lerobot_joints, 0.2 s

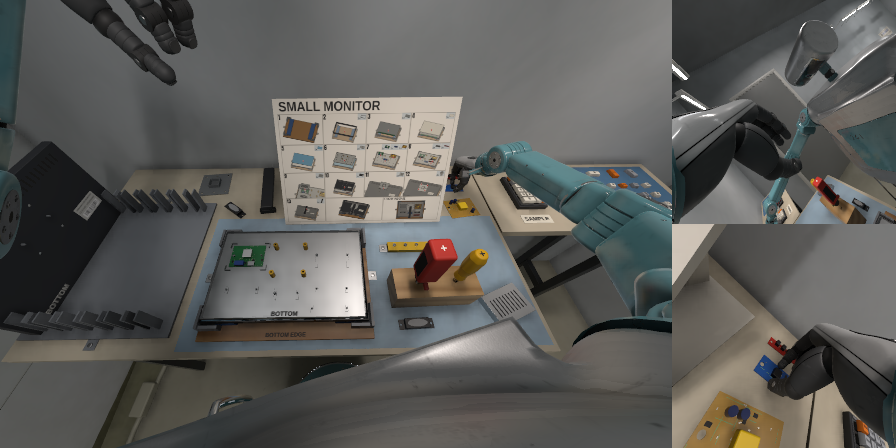R joints 47 55 -48 54 63 -38 10, 562 -549 7, 0 0 -100, 97 -25 0, 10, tips 15 29 125, 15 64 126, 6 43 75. L joints 88 14 -36 65 141 -107 -51, 400 59 488, -46 -46 -76, 54 54 -65, 34, tips 15 -22 124, 21 -72 125, 4 -71 125. Torso joints 329. Base. Head -16 54. Camera 131 -20 566, 56 -16 -81, -27 -96 0
{"right_j1.pos": 47.3, "right_j2.pos": 55.0, "right_j3.pos": -48.3, "right_j4.pos": 54.2, "right_j5.pos": 63.2, "right_j6.pos": -37.6, "right_j7.pos": 10.1, "right_grip.pos": 10, "right_thumb_x.pos": 15.4, "right_thumb_y.pos": 28.7, "right_thumb_z.pos": 124.6, "right_index_x.pos": 15.1, "right_index_y.pos": 64.1, "right_index_z.pos": 125.8, "right_middle_x.pos": 5.9, "right_middle_y.pos": 43.1, "right_middle_z.pos": 74.7, "left_j1.pos": 88.3, "left_j2.pos": 14.1, "left_j3.pos": -36.4, "left_j4.pos": 64.9, "left_j5.pos": 141.5, "left_j6.pos": -106.9, "left_j7.pos": -51.4, "left_grip.pos": 36, "left_thumb_x.pos": 15.0, "left_thumb_y.pos": -22.3, "left_thumb_z.pos": 124.1, "left_index_x.pos": 21.0, "left_index_y.pos": -71.5, "left_index_z.pos": 125.5, "left_middle_x.pos": 4.1, "left_middle_y.pos": -71.4, "left_middle_z.pos": 125.2, "t1.pos": 328.6, "forward.pos": 0.0, "left.pos": 0.0, "turn_left.pos": 0.0, "pan.pos": -15.6, "tilt.pos": 54.5}

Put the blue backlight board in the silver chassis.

{"right_j1.pos": 47.3, "right_j2.pos": 55.0, "right_j3.pos": -48.3, "right_j4.pos": 54.2, "right_j5.pos": 63.2, "right_j6.pos": -37.6, "right_j7.pos": 10.1, "right_grip.pos": 4, "right_thumb_x.pos": 15.4, "right_thumb_y.pos": 33.7, "right_thumb_z.pos": 124.6, "right_index_x.pos": 16.1, "right_index_y.pos": 58.1, "right_index_z.pos": 125.8, "right_middle_x.pos": 5.8, "right_middle_y.pos": 43.1, "right_middle_z.pos": 74.8, "left_j1.pos": 88.3, "left_j2.pos": 14.1, "left_j3.pos": -36.4, "left_j4.pos": 64.9, "left_j5.pos": 141.5, "left_j6.pos": -106.9, "left_j7.pos": -51.4, "left_grip.pos": 36, "left_thumb_x.pos": 14.8, "left_thumb_y.pos": -22.3, "left_thumb_z.pos": 124.1, "left_index_x.pos": 21.0, "left_index_y.pos": -71.9, "left_index_z.pos": 124.8, "left_middle_x.pos": 4.1, "left_middle_y.pos": -71.9, "left_middle_z.pos": 125.4, "t1.pos": 328.6, "forward.pos": 0.0, "left.pos": 0.0, "turn_left.pos": 0.0, "pan.pos": -15.6, "tilt.pos": 54.5}
